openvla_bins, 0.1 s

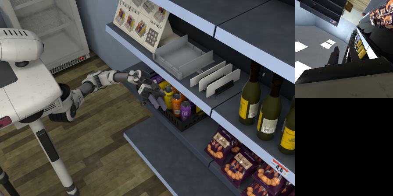R 55 35 1318, 37 59 -72, 79 21 57, 32. Base. Camera 1259, -11 -73 -68

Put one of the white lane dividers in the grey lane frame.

134 124 117 106 129 127 73 128 128 128
